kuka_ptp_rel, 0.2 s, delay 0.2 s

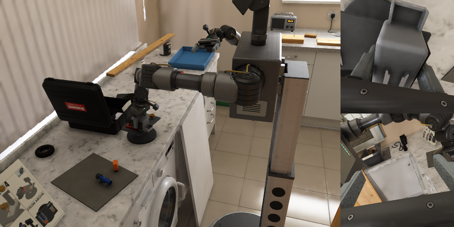R joints -2 58 35 135 -53 46 -89, 338 -275 1356, 14 99 -7, 97 -15 -17, 110. L joints 91 -3 -117 65 -60 4 146, 619 20 1038, 17 -4 -98, 26 97 0, 57. Torso joints 925. Base. Camera 7 1314 1927, 28 -82 -51, -95 -29 -5

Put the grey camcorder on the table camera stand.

L: PTP_REL {A1 -0.19, A2 -0.71, A3 -0.30, A4 -2.13, A5 0.09, A6 0.96, A7 -1.08}
L: GRIP(46.5)
